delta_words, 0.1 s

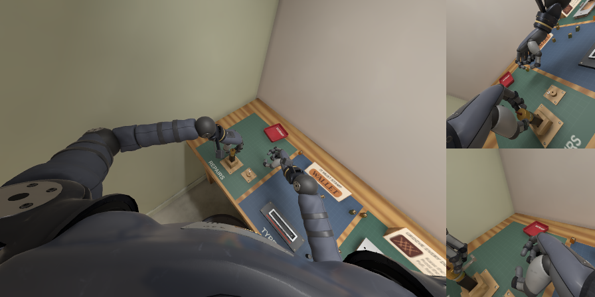R 196 614 311, -63 68 37, 50 0 86, 11, tips 17 28 107, 18 66 108, 6 43 74, -10 40 66, -22 39 60. L 44 591 332, 0 100 -1, -95 0 -32, 17, tips 15 -30 124, 24 -62 125, 6 -63 125, -10 -42 56, -22 -42 51. Base. Head 12 60. Camera 734, 0 86 50, 100 0 0

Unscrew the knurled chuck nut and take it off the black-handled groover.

R right 0 close 1t500500500i500499500m500500500r500500499l500500500 L up 1 ccw 23 tipleft 1 close 15t502484494i499509497m500508497r500500500l500500500 B500500500
